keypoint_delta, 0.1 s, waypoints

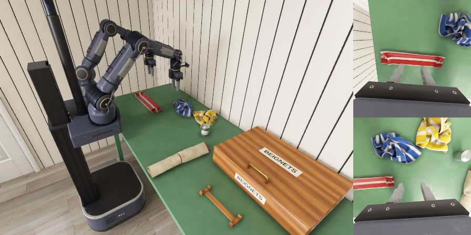R -10 549 1221, 0 100 0, 54 0 -84, 46. L -213 549 1505, 0 100 0, 53 0 -85, 46. Base. Camera 794, 0 55 84, 100 1 0

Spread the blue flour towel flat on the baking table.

R500500499500499501500500501 L500499499500501500500501500 B542437501
